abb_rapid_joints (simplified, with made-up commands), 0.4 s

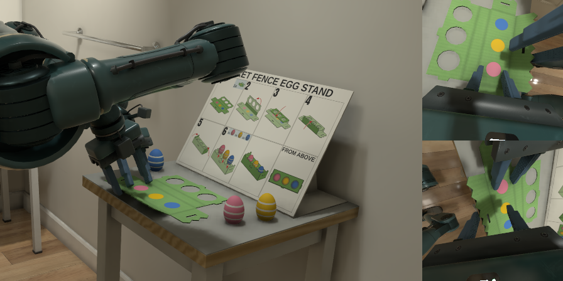R joints 104 9 -110 121 70 -77 26, 362 13 43, 41 1 -91, 91 1 41, 60. L joints 97 45 -116 110 -67 36 -42, 419 67 17, 1 -61 -79, -100 -1 0, 40. Torso joints 261. Base. Camera -198 -893 421, 63 73 -25, 77 -64 8
T_ROB_R: MoveAbsJ [104.4,8.7,-110.2,121.4,69.7,-76.7,26.0], v10, fine, tool0;
T_ROB_R: g_MoveTo 60.4;
T_ROB_L: MoveAbsJ [96.8,45.3,-116.4,110.4,-67.0,35.9,-41.7], v10, fine, tool0;
T_ROB_L: g_MoveTo 39.9;
Set_torso [260.6];
Set_base [0.0,0.0,0.0];

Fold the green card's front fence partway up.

T_ROB_R: MoveAbsJ [106.5,11.1,-107.9,117.2,73.4,-76.2,18.8], v100, fine, tool0;
T_ROB_R: g_MoveTo 59.6;
T_ROB_L: MoveAbsJ [96.4,44.9,-116.7,110.1,-67.2,35.9,-41.8], v10, fine, tool0;
T_ROB_L: g_MoveTo 40.1;
Set_base [-0.2,-0.2,0.0];
